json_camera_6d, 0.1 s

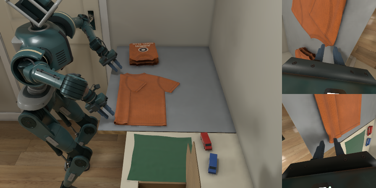R -164 106 1421, 61 64 46, 79 -46 -41, 31. L -146 -164 1761, 62 64 45, -79 47 40, 28. Base. Camera 1799, -2 -79 -61
{"right": {"position": [-0.164, 0.106, 1.421], "rotation": [0.050, -0.611, 0.790, 0.788, -0.463, -0.407], "gripper": 0.031}, "left": {"position": [-0.146, -0.164, 1.761], "rotation": [-0.045, 0.603, -0.797, -0.786, 0.471, 0.401], "gripper": 0.028}, "base": [0.000, 0.000, 0.000]}

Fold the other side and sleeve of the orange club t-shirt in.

{"right": {"position": [-0.159, 0.089, 1.408], "rotation": [0.050, -0.610, 0.791, 0.838, -0.405, -0.365], "gripper": 0.031}, "left": {"position": [-0.140, -0.181, 1.748], "rotation": [-0.043, 0.602, -0.797, -0.837, 0.414, 0.358], "gripper": 0.033}, "base": [0.000, 0.000, 0.000]}
